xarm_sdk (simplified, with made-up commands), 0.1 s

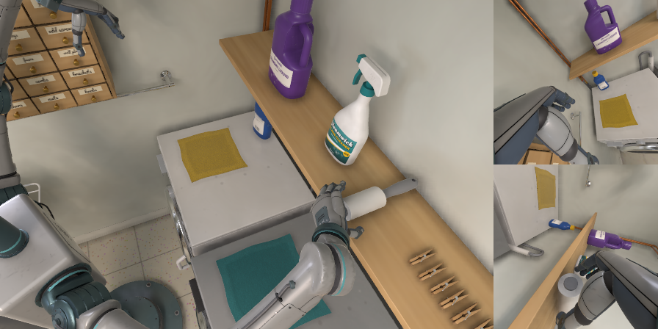R 592 -536 485, 78 -36 -50, 42 91 0, 80, tips 15 0 122, 21 94 122, 4 96 123, -12 95 120, -28 95 102. L 488 184 632, 0 0 -100, -100 0 0, 93, tips 15 10 122, 21 -103 119, 4 -105 123, -13 -106 119, -28 -102 98. Camera 200 -546 1056, 47 37 -80, 66 -75 5
right.set_servo_cartesian([592.0, -536.1, 485.3, -179.6, 59.9, 155.5])
right.set_gripper_position(727)
right.move_thumb(15.2, 0.4, 122.3)
right.move_index(21.0, 94.4, 121.7)
right.move_middle(4.0, 95.6, 122.9)
right.move_ring(-12.4, 95.3, 119.5)
right.move_little(-28.4, 94.5, 102.1)
left.set_servo_cartesian([488.2, 184.1, 632.0, -180.0, 0.0, -90.0])
left.set_gripper_position(850)
left.move_thumb(15.0, 9.8, 122.0)
left.move_index(21.2, -103.4, 119.0)
left.move_middle(4.0, -104.9, 122.9)
left.move_ring(-12.5, -105.6, 119.4)
left.move_little(-28.3, -101.5, 98.4)

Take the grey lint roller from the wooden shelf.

right.set_servo_cartesian([601.9, -540.4, 479.4, -179.6, 60.0, 155.5])
right.set_gripper_position(724)
right.move_thumb(15.4, 0.0, 122.3)
right.move_index(21.0, 94.4, 122.2)
right.move_middle(4.0, 95.4, 122.9)
right.move_ring(-12.5, 95.3, 119.5)
right.move_little(-28.4, 94.4, 102.2)
left.set_servo_cartesian([488.0, 184.3, 632.1, -180.0, 0.0, -90.0])
